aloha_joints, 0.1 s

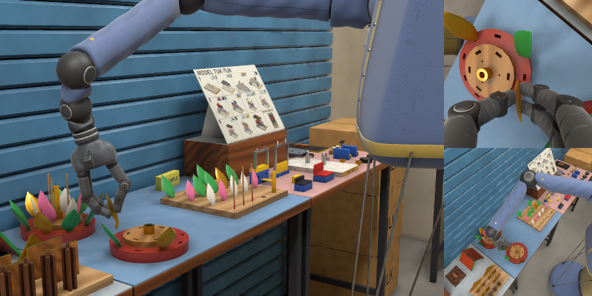R joints 97 6 -123 77 -71 26 149, 777 16 86, -26 -9 -96, 95 17 -27, 1, tips 0 -13 176, 15 10 178, -15 10 177. Torso joints 811. Base. Camera 274 1370 503, 16 -97 -19, -99 -16 -1
[1.700, 0.104, -2.139, 1.345, -1.240, 0.458, 2.592, 0.00, 0.000, -0.013, 0.176, 0.015, 0.010, 0.178, -0.015, 0.010, 0.177, 0.811, 0.000, 0.000, 0.000]

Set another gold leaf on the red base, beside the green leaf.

[1.679, 0.090, -2.140, 1.324, -1.225, 0.439, 2.586, 0.00, 0.000, -0.001, 0.171, 0.015, 0.001, 0.174, -0.015, 0.000, 0.174, 0.811, 0.000, 0.000, 0.000]
